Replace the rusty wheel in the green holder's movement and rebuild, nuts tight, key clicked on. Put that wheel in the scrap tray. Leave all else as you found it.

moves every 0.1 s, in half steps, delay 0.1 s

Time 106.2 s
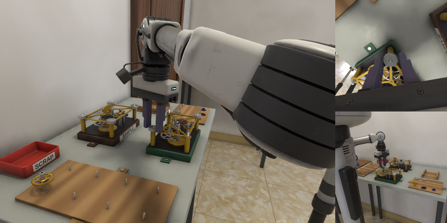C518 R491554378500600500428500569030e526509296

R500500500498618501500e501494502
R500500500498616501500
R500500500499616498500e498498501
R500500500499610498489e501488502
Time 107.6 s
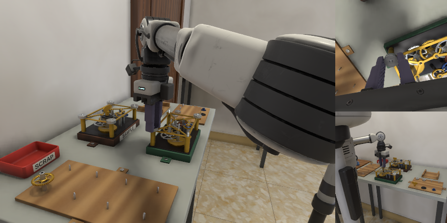C518 R491555378500600500535500594024e526509296

R500500500501384502500
R500500500501382502500e516456502
R500500500500382500500
R501498502500382500500
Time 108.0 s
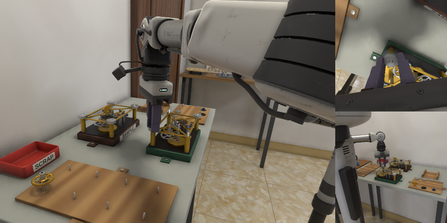C518 R491555378500600500450500587024e529501296

R501498502500382500500e504486502
R501498502500384500500
R499500503501384502500e497506499
R499498503501382502500e499506498
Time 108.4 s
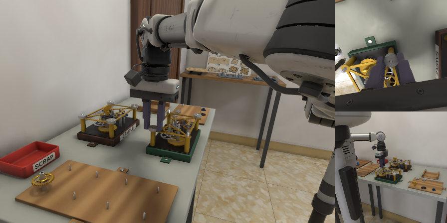C518 R491554378500600499402500518024e530495297

R499498503503382501500e499506498
R499498503503382501500e502500499
R498498501501382502500e499506498
R498498501501382502500e501504497
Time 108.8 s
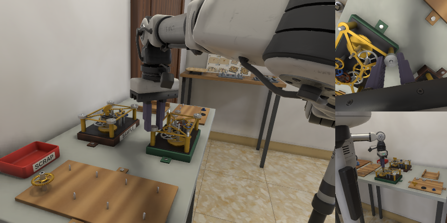C518 R491554378500600500423500436024e530496297

R498498501501384502500e503494501
R498498501501384502500e500498500
R498498501501382502500e500500500
R498498501501382502500e497506499
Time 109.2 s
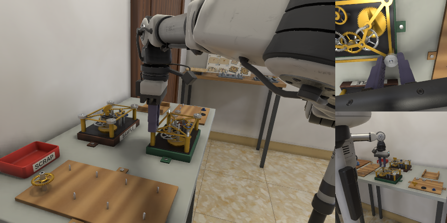C518 R491554378500600500499500400024e530496297

R498498501501382502500
R498498501500382500500e499504498
R498498501500382500500
R498498501501382502500e500502500
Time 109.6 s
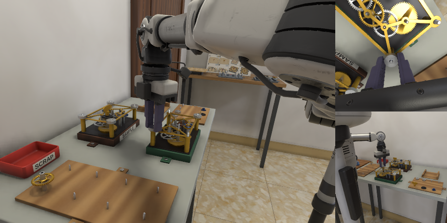C518 R491554378500600500576500435024e530496297

R498500501501390502510e500500500
R500500500500432500507
R500500500500474500500
hold
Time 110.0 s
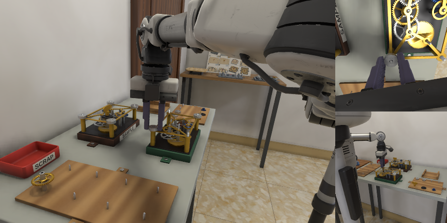C518 R491554378500600500600500493024e530495297

hold
hold
R500500500500510500500
R500500500500550500500
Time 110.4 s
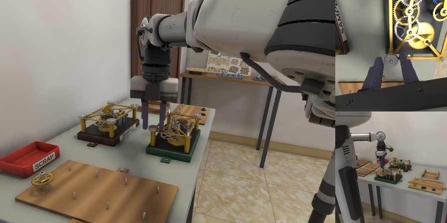C518 R491554378500600500600500493031e531495297

R500500500500592500500e488538493
R500500500500612500500
R500500500500616500500
R500500500498618501500
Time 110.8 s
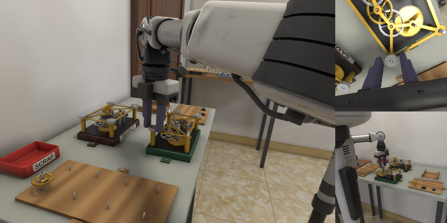C518 R491554378500600500574500433031e529501296

R500500500498618501500e487540499
R500500500500618500500
R500500500500618500500
R500500500499616498500e498500501
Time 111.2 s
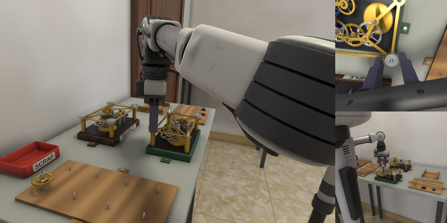C518 R491554378500600500495500400031e526509296

R500500500500616500500
R500500500500618500500e500500500
R500502500500618500500e503490501
R498500501498618501500
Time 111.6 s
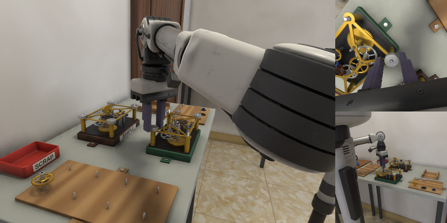C518 R491554378500600500421500439031e526511296

R500500500500618500500e501494502
R500500500500618500500
R500498500500616500500e497510499
R500500500500616500500e501494502
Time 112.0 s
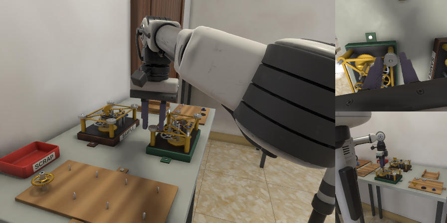C518 R491554378500600500402500522031e526510296

R500500500500618500500
R500500500498618501500e497508502
R500500500498618501500e501492502
R500500500499618498500
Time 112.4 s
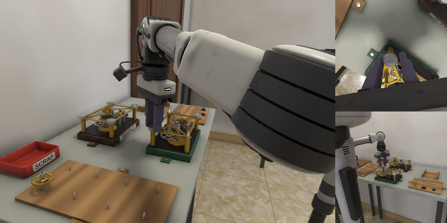C518 R491554378500600500454500589031e526511296

R500500500499616498500e497506499
R500502500500616500500e501492502
R500500500500610500489
R500498500500570500500
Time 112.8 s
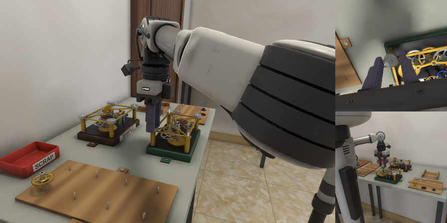C518 R491554378500600500537500593031e526510296

R500500500500526500500
R500500500
R500500500500492500500
R500500500500450500500
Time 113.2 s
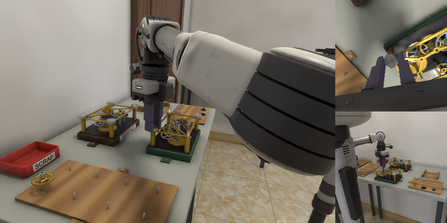C518 R491554378500600500556500583024e525511296

R500500500500406500495e511466498
R500500500500386500500
R500500500500384500500
R501500502500384500500
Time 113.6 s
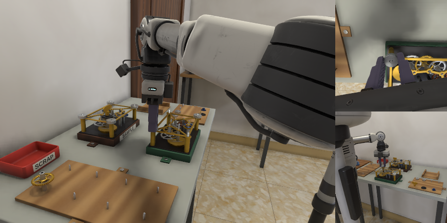C518 R491554378500600500492500600023e527506296

R501500502500382500500
R501500502501382502500
R501500502501382502500
R501500502500384500500e504488502
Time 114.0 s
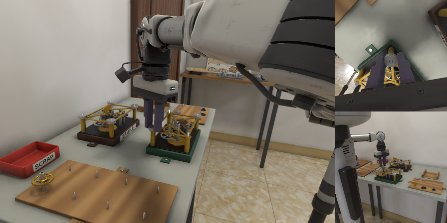C518 R491554378500600500418500558023e530498297

R499500503502384499500e500502500
R499500503503382501500e499508498
R499500503501382502500
R499500503501382502500e499504498
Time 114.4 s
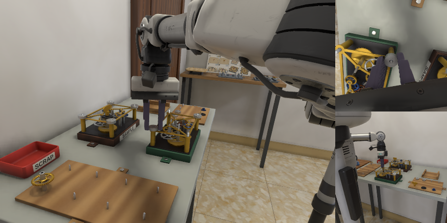C518 R491554378500600500403500475023e530496297

R498500501501382502500e499504498
R498500501501384502500e498510497
R498500501501384502500e501496502
R498500501500382500500e497506499
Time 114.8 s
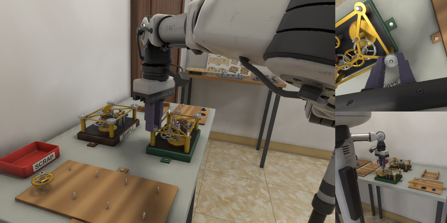C518 R491554378500600500457500410023e530496297

R498500501501382502500e500500500
R498500501501382502500e499506498
R498500501501382502500e500500500
R498500501500382500500e497506499
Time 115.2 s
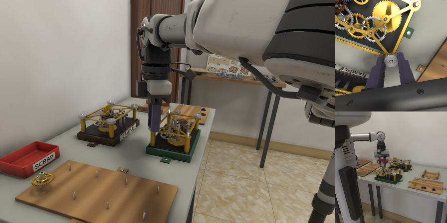C518 R491554378500600500542500409023e530496297

R498500501500382500500e500500500
R498500501501382502500
R497500499501390502510
R499500498501432502507
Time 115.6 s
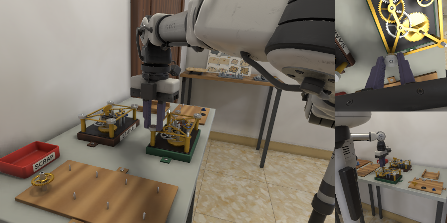C518 R491554378500600500596500473023e531494298

R499500498500474500500
hold
hold
hold
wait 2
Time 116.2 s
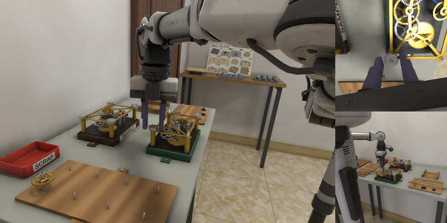C518 R491554378500600500600500494030e532491298

R500500500500550500500
R501500502500598500500e484542491
R501500502500616500500
R500500500500616500500
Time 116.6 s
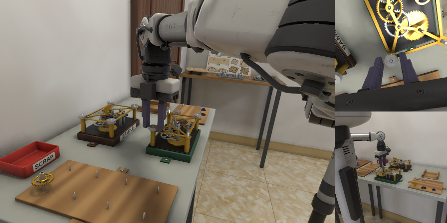C518 R491554378500600500587500450030e531495297

R500500500500618500500
R500502500500618500500e486544497
R498500501498618501500
R500500500498616501500
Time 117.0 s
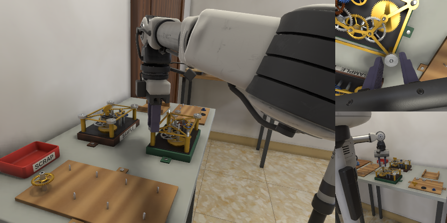C518 R491554378500600500517500401030e528504296

R500500500500616500500
R500502500499618498500e497508499
R500500500499618498500
R501498502500618500500e496514501
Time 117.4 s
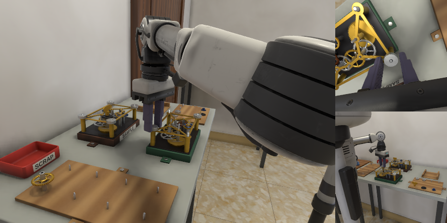C518 R491554378500600500436500423030e526509296

R500500500500618500500e503494498
R500500500500616500500
R500500500500616500500e502498499
R500502500500618500500e503492501
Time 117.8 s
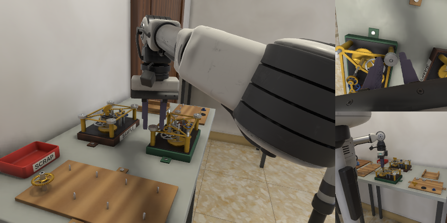C518 R491554378500600500400500500030e526510296

R500500500500618500500
R500500500500618500500e498504501
R500500500500618500500e501492502
R500500500498616501500
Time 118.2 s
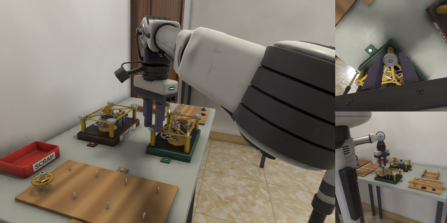C518 R491554378500600500436500577030e526510296

R500500500498616501500e498502501
R500500500499618498500e500498500
R500498500499618498500
R500500500500610500489
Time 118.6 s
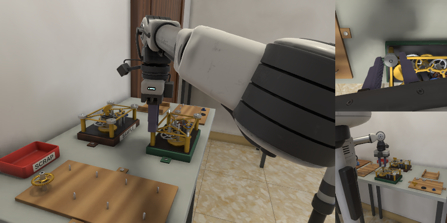C518 R491554378500600500517500598030e526510296

R500502500500570500500
hold
hold
R500500500500500500500
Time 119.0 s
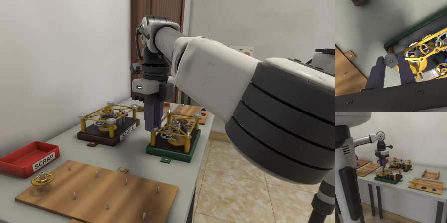C518 R491554378500600500556500583024e525514297

hold
R500500500500492500495e504482499
R500498500500452500500e516444499
R500498500500408500500
R500498500500386500500
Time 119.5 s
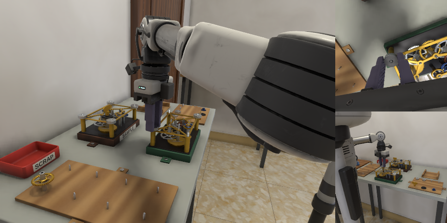C518 R491554378500600500535500594023e526508296

R500498500500382500500
R500498500500382500500e508472502
R500498500501382502500
R501498502501384502500
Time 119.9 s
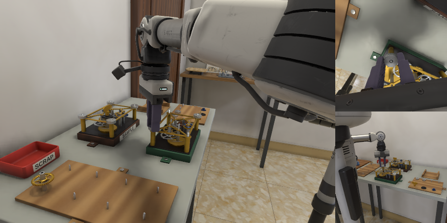C518 R491554378500600500450500587023e529500297

R501498502500384500500e508474504
R501498502500382500500e500500500
R498498501501382502500e500502500
R499498503501382502500e500498500
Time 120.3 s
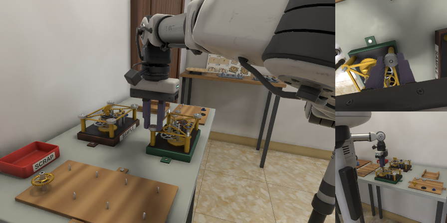C518 R491554378500600500402500518023e530496297

R498498501501382502500e500500500
R498498501501384502500e499504498
R498498501501384502500e499504498
R498498501501382502500e503492501
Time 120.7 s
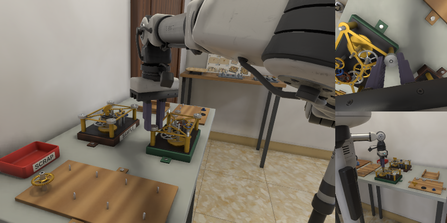C518 R491554378500600500423500436023e530496297

R498498501501382502500e502500499
R498498501501382502500e503498498
R498498501501382502500e499506498
R498498501501382502500e500500500
